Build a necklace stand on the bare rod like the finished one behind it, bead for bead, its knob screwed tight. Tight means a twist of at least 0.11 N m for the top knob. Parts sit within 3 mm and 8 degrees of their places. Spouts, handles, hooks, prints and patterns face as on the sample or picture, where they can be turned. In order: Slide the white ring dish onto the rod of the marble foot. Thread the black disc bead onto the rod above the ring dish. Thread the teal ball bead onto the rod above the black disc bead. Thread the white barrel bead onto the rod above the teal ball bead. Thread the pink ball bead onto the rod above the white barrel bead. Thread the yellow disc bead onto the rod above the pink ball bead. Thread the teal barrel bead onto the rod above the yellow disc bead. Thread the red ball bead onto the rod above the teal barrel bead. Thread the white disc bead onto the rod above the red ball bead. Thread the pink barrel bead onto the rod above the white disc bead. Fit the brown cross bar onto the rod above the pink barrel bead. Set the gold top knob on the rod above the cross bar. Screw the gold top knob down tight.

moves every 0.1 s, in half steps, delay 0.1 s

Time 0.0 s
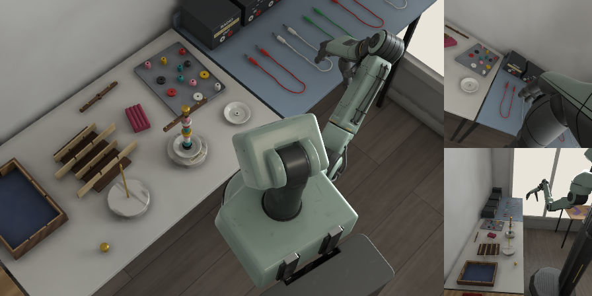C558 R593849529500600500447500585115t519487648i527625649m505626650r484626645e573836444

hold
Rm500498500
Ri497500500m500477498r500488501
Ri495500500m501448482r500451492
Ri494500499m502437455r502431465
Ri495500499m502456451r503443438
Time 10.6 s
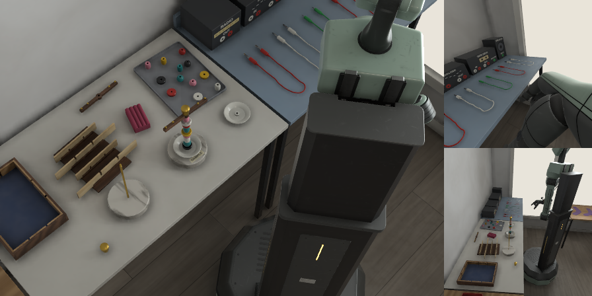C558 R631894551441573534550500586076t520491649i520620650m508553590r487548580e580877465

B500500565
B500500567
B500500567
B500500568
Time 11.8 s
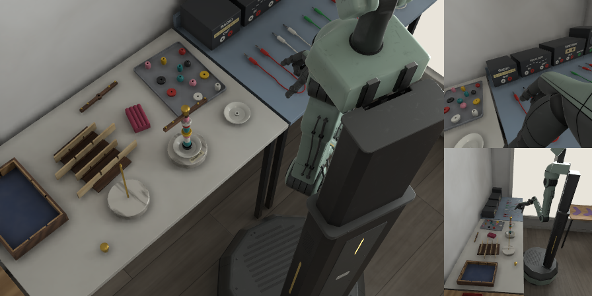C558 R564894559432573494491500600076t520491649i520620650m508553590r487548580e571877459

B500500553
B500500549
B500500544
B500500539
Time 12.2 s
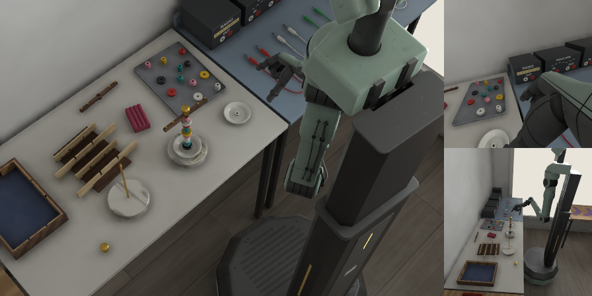C558 R546894554434573483476500597076t520491649i520620650m508553590r487548580e570877457

B500500535
B500500530
B500500524
B500500518
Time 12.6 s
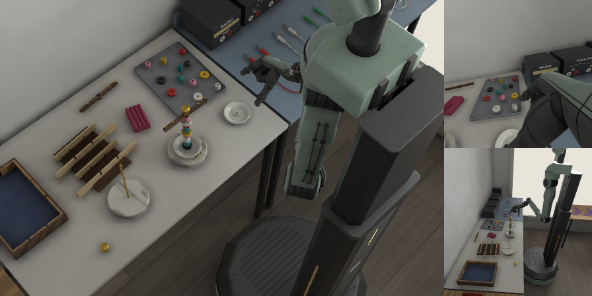C558 R536894550436573477466500594076t520491649i520620650m508553590r487548580e569877455

B500500513
R503498501 B500500507
hold
hold
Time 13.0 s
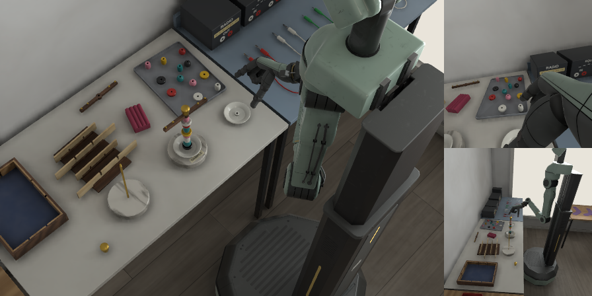C558 R532894548437573474463500593076t520491649i520620650m508553590r487548580e569877455

hold
R501514502
R503530503
R506556504
R506578504
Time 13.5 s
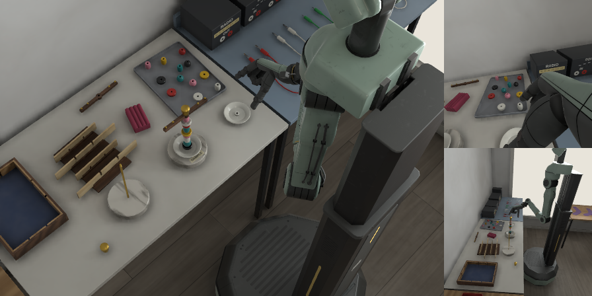C558 R533897549437573474463500593076t520491649i520620650m508553590r487548580e568877454

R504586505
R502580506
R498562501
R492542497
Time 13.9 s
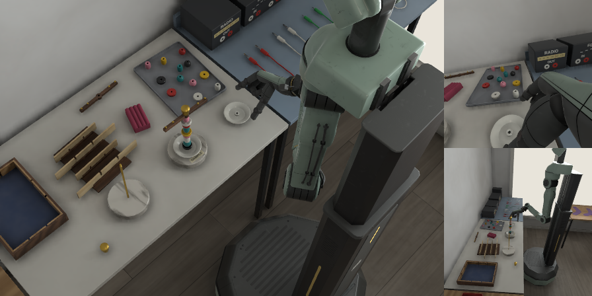C558 R534915550437573474462500593076t520491649i520620650m508553590r487548580e568877454

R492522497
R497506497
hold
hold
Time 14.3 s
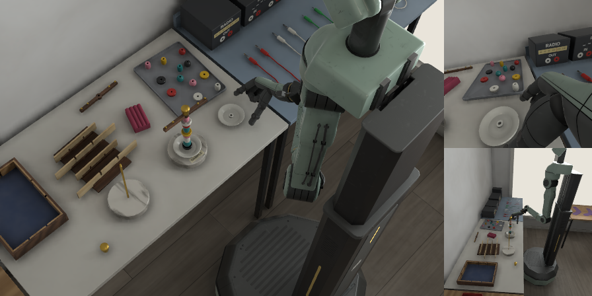C558 R533921549437573474463500593076t520491649i520620650m508553590r487548580e568877453

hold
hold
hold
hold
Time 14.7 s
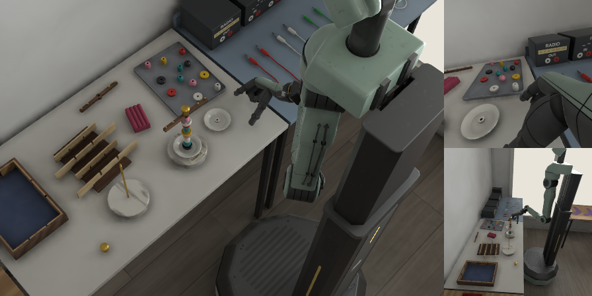C558 R533920549437573474463500593076t520491649i520620650m508553590r487548580e568877453

R488492497500498500500
R473484492501494502500
R452488486501488502500
R435494480500484500500
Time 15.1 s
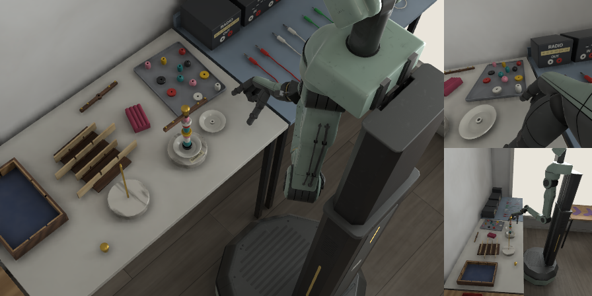C558 R530919548437573473461500592076t520491649i520620650m508553590r487548580e568877452

R428498479500482500500
R430502480501484502500
R450510485501490502500
R469514489500494500500
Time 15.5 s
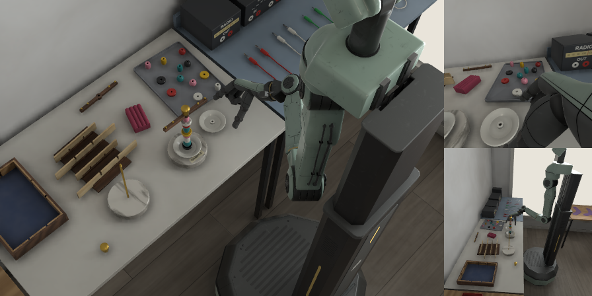C558 R515918543441573466449500586076t520491649i520620650m508553590r487548580e570877453

R486510493
R497504497
R500502500
hold
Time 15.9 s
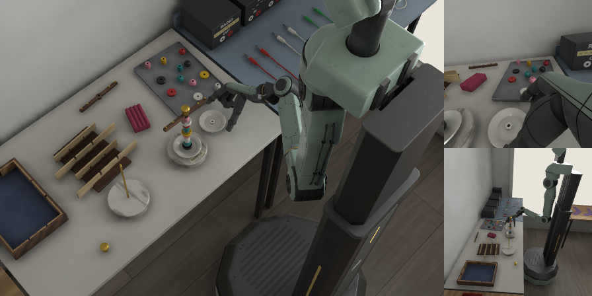C558 R511920542442573464447500585076t520491649i520620650m508553590r487548580e571877453

R497502499
R491514493
R484526489
R482528488
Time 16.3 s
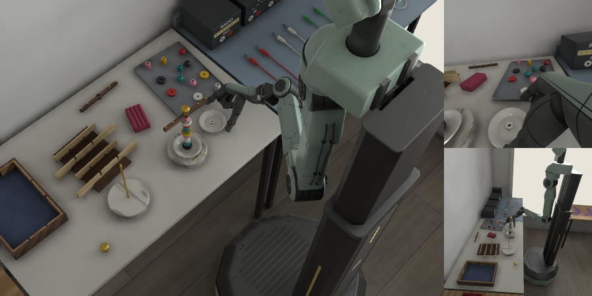C558 R510922541442573464447500585076t520491649i520620650m508553590r487548580e571877453

R482524488
R488514492
R497504499500502500500
R500500500
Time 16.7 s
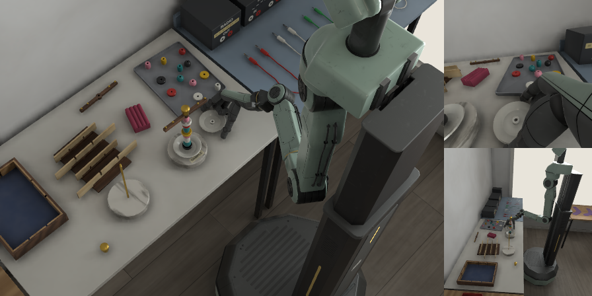C558 R506927539442573464447500585076t520491649i520620650m508553590r487548580e572877451

hold
hold
R500502500
hold
R500502500
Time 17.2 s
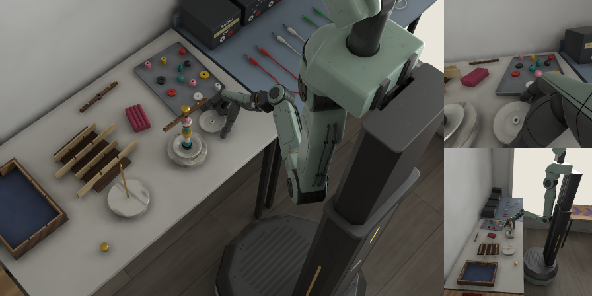C558 R506927539442573464448500585076t520491649i520620650m508553590r487548580e572877451

hold
Rt499501500
hold
Rt499502500
Rt499506500i500497500
R500500500501500502500
Rt499506500i500496500
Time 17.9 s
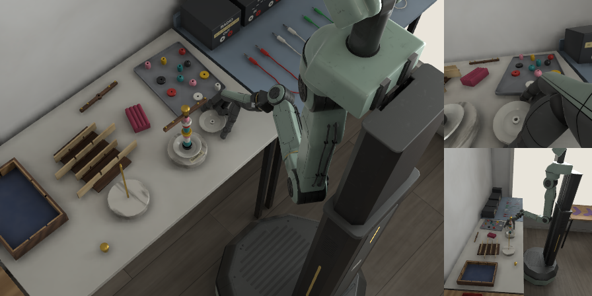C558 R507927539442573464448500585074t520492648i520619650m508553590r487548580e572877451

R498502501t499506500i500496500
Rt499507500i500495500
Rt498507500i499495500
Rt498507500i499495500
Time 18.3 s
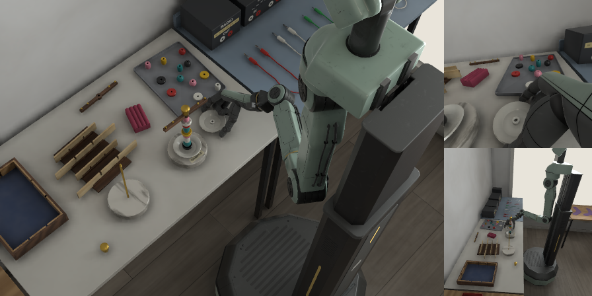C558 R506927539442573464448500585065t521499648i520614650m508553590r487548580e572877451

Rt498507500i499495500
Rt498507500i500495500
Rt498503500i500498500
Rt498506501i500495501m500500499r500500499
Rt498510501i500491501m500499496r500500496
Rt498512500i500489501
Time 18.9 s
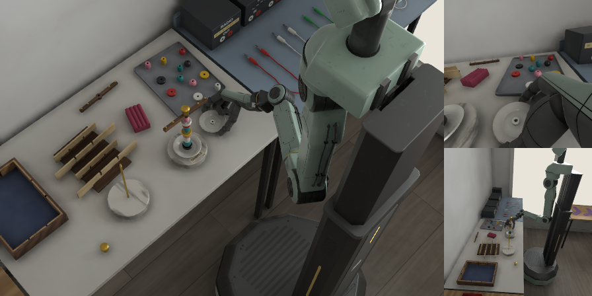C558 R506927539442573464448500585059t521504649i520611650m508553589r487548579e572877451

R500500500m500500496r500500496
R500484500i500489501m500500496r500500497
R499462503t499511500m500500496r500500497
R500436509m500500496r500500497
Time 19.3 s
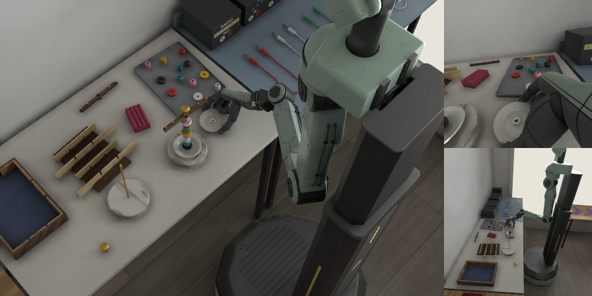C558 R506924539442573464448500585057t519505648i519610650m508552583r487548574e572877451

R499416513499502498500m500500496r500501497
R498406516501502497500t502511501m500500496r500501497
R496402517
R496400515500500500500m500501498r500501498
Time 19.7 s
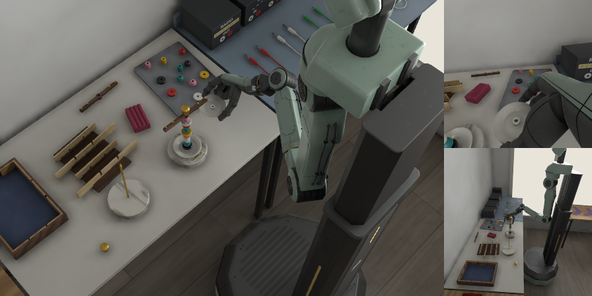C558 R506906542442574466449500586057t520505649i519610650m508552578r487549570e572877453

R493402514
R488402512500500500500t500511500m500502498r500502498
R483402507
R475404493498496501500
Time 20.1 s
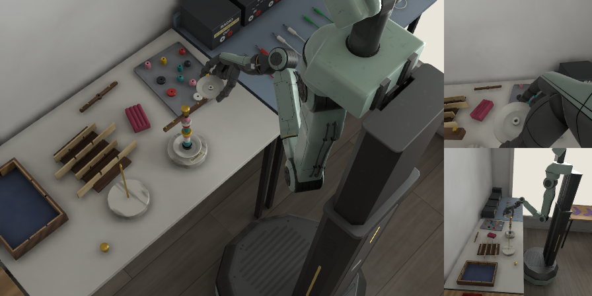C558 R504884545442575466449500586058t521505649i519610650m508554576r487551568e570878461

R468408481
R457422466499494503500
R446436451499492503500
R439450439497490503500
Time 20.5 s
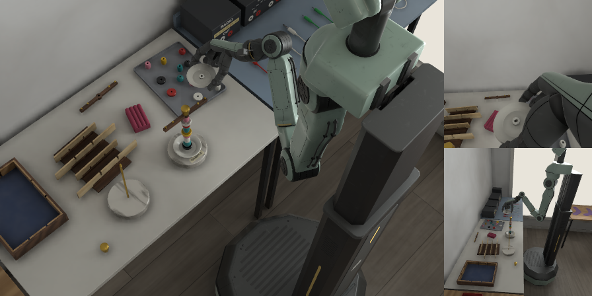C558 R496865539443574464446500584058t521505649i519610650m508554575r487551567e568877470

R436464434498490505500
R437478429
R437486425499494503500
R436492423
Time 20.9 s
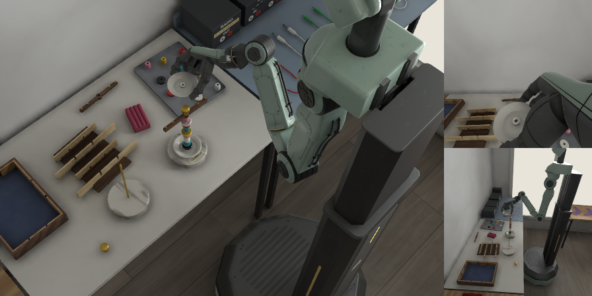C558 R482858523444573460442500581058t521505649i519610650m508554575r487551567e566877470

R436498423498496501500
R438502422498496501500
R443504424
R445506424501498502500
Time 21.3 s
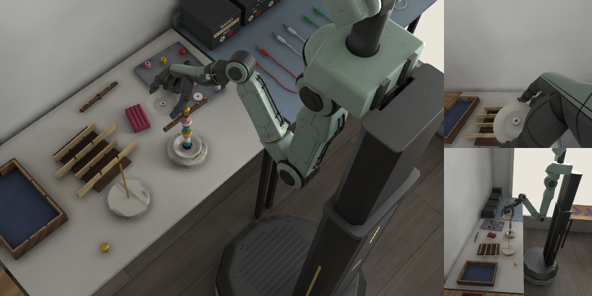C558 R468857506445572458439500579058t521505649i519610650m508554575r487551567e567878466

R444508422
R447508423500500500500
R449508424
R447508423
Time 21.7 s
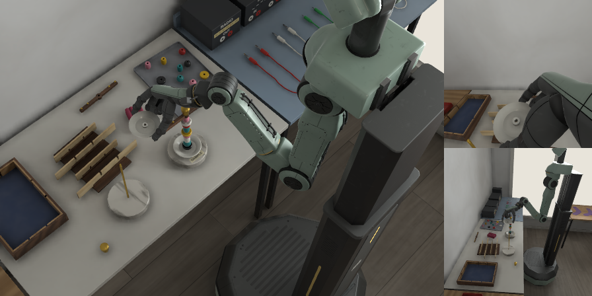C558 R455859486446573458439500579058t521505649i519610650m508554575r487551567e567878464

R445508419500500500500
R447514423
R452522429500502500500
R464530448
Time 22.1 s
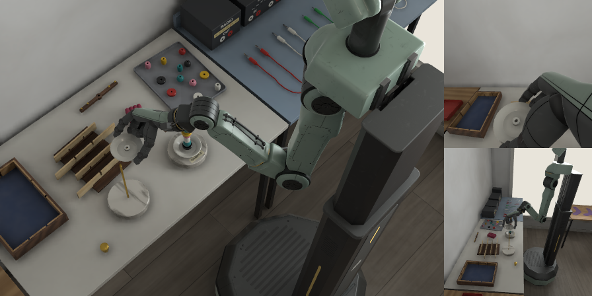C558 R445861470446573459440500580058t521505649i519610650m508554575r487551567e563878464

R481532471
R493524490
R499512498
hold
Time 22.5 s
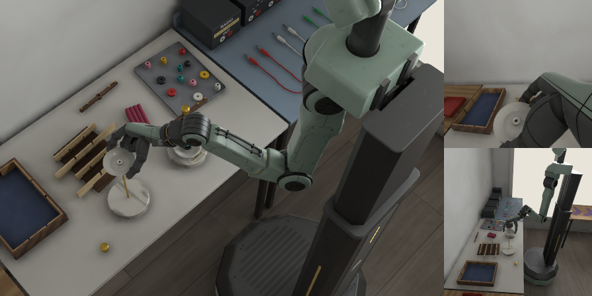C558 R441867464445573459440500580058t520505649i519610650m508554575r487551567e563878463

hold
hold
hold
R499502503
R498506501
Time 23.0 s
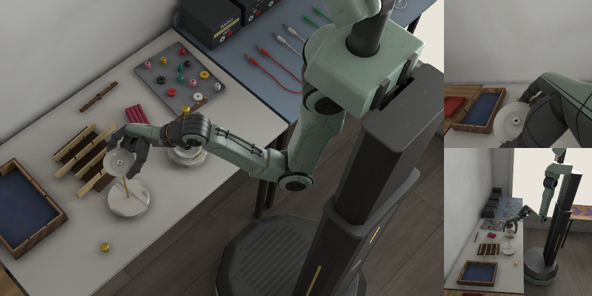C558 R441867464445573459440500580058t520505649i519610650m508554575r487551567e564878463

R500508500
R502510499
R500514500
R500526500
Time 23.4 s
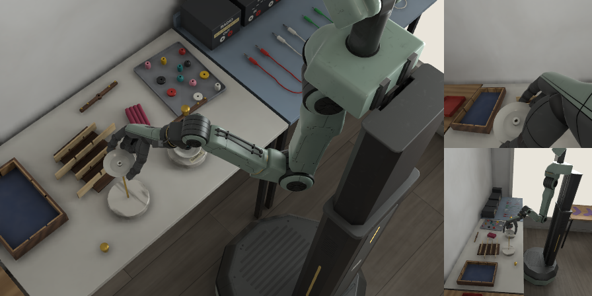C558 R441869465445573459440500580058t520505649i519610650m508554575r487551567e565878463

R500540500
R500562500
R500578500
R500586500t501511500
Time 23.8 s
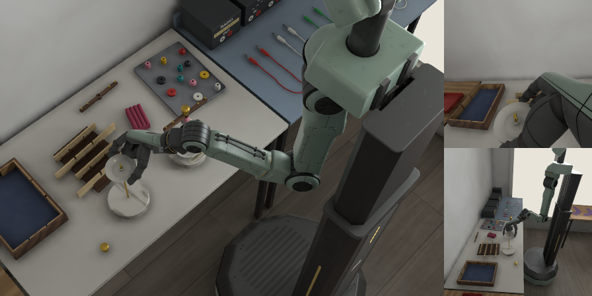C558 R441878465446573459440500580058t520505649i519610650m508554575r487551567e570878463

R500588500
R500590500
R500590500
R502588499
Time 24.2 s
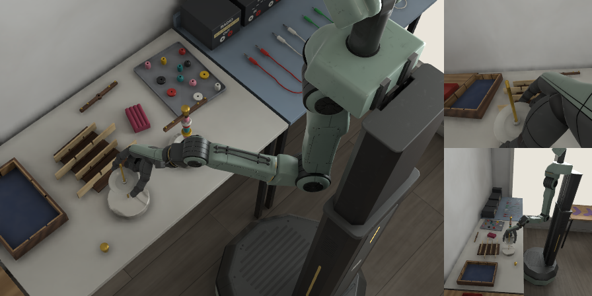C558 R441898465446573459440500580058t520505649i519610650m508554575r487551567e577878462

R500584500
R500568500
R500548500
R500524500
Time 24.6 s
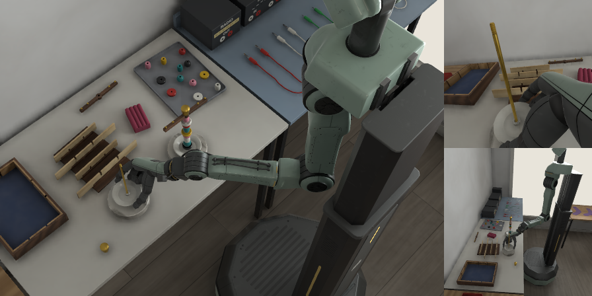C558 R441916465445573459440500580058t521505649i519610650m508554575r487551567e579877462

hold
hold
R500500500
Rt501511500
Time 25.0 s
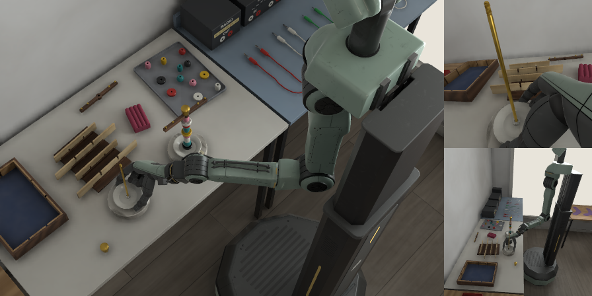C558 R441919465445573459440500580058t521505649i519610650m508554575r487551567e579877462

Rt501508501i500493501m500500501r499500500
Rt500499501i500502501m500499504r500500502
Rt500494501i501509500m500499507r500498506
Rt499488500i501510499m500497510r500497509
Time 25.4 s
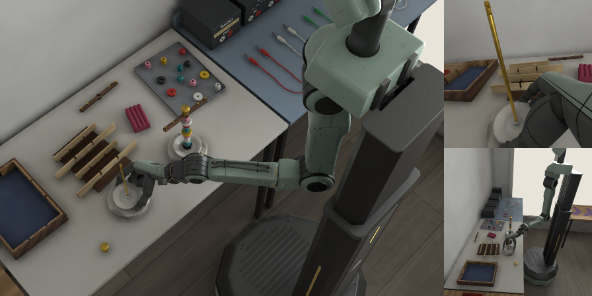C558 R441919465445573459440500580059t521505649i519611651m508554577r486551568e579877462

Rt499489499i500509498m500499509r500497508
Rt499489497i500507498m500500507r500499506
Rt500493498i500504499m500501503
hold
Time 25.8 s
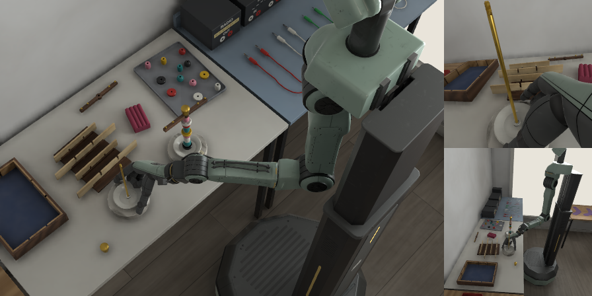C558 R441919465445573459440500580077t520492649i519623649m508552588r487548578e579877462

hold
R501480506501500497500t500507501i500498500
R501458513504500494500t500511501i500495501
R499436518509500490500t500512501i500493501
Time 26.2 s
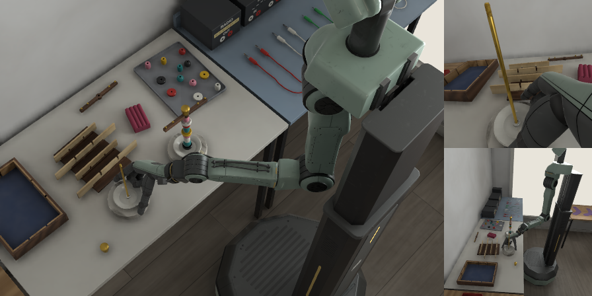C558 R441917465446574459440500580080t520489648i520624649m508552589r487548579e579877462

R494418522510498487500t500510500i500491501
R491408530511496486500t500510500i500490501
R492410541511496486500t500510499i500490500
R491420559508494488500t500510496i500490500
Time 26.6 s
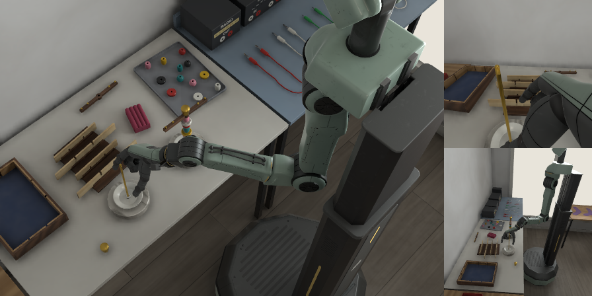C558 R440901470453581464439499579060t520504649i520613650m508552589r487548579e572878462

R491432574507492491500t500510489i500490496
R490452587506492493500t501511483i500490491
R493470595503490497500t502508485i501491486
R500488600501488497500i502491485
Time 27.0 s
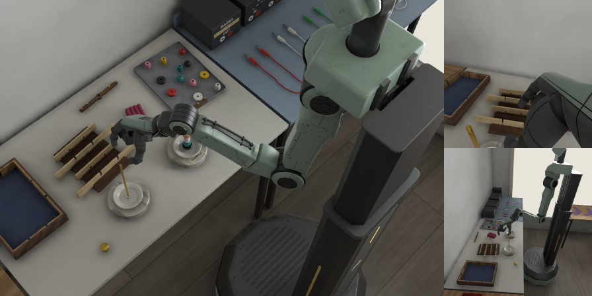C558 R439886486461586466435500576037t521519637i520598645m508552589r487548579e559877465

R505500602502490499500t501504497i500499499
R512512602502490499500t500505498i499501505m500500499r500501499
R519520599502488499500t500501500i501498496m500500501r500500501
R524526594504488498500i502497492m500500501r500500501
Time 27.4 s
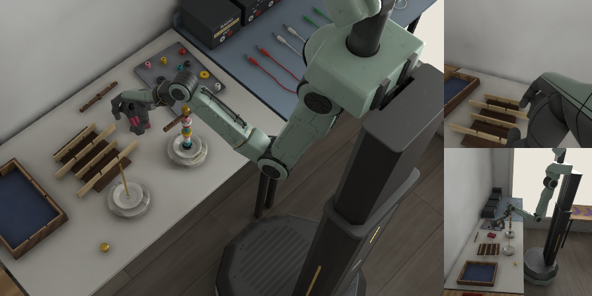C558 R439886508465586463428500569028t522526629i520593638m508552589r487548579e552876473

R526530591504490498500i501498494
R528532590503490497500t500501500i500501501
R528536590505490496500t500499500i500499500
R528536590507490497500t500499500i500498499
